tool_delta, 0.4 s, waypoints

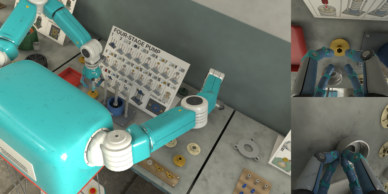R 360 972 791, -20 94 -28, -95 -25 -17, 5, tips 0 -9 123, 8 0 124, 0 9 123, -10 0 124. L -134 932 897, 0 100 0, 97 0 24, 33, tips 0 23 123, 23 0 123, 0 -23 123, -23 0 123. Base. Camera 1004, 9 74 67, 99 -13 0

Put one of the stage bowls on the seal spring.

R505511473501500500495t500506497i491500495m500492496r510500494 L500499499500500500499t500500500i500500500m500500500r500500500 B500500500
